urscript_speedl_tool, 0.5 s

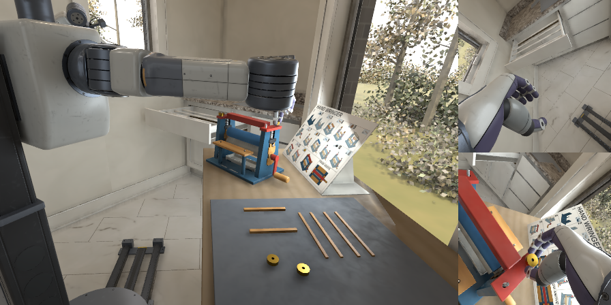R 190 197 900, -2 100 1, 37 -1 93, 23, tips 15 27 124, 24 64 125, 6 66 125, -10 43 56, -22 42 51. L -571 38 1178, 0 100 0, -28 0 -96, 42, tips 15 -18 125, 21 -75 125, 4 -76 125, -12 -76 122, -27 -78 109. Base. Camera 1258, 2 35 94, 100 -4 0

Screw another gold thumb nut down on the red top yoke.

speedl(in_tool([0.012, -0.010, 0.000, 0.00, -0.01, -0.01]), a=5) # right
rq_move(174) # right
set_thumb([0.000, -0.002, 0.000]) # right
set_index([0.000, 0.005, 0.000]) # right
set_middle([0.000, 0.003, 0.000]) # right
set_ring([0.000, -0.006, 0.010]) # right
set_little([0.000, -0.005, 0.009]) # right
speedl(in_tool([0.000, 0.000, 0.000, 0.00, 0.00, 0.00]), a=5) # left
rq_move(143) # left
set_thumb([0.000, 0.000, 0.000]) # left
set_index([0.000, 0.000, 0.000]) # left
set_middle([0.000, 0.000, 0.000]) # left
set_ring([0.000, 0.000, 0.000]) # left
set_little([0.000, 0.000, 0.000]) # left
set_base([0.000, 0.000, 0.000])
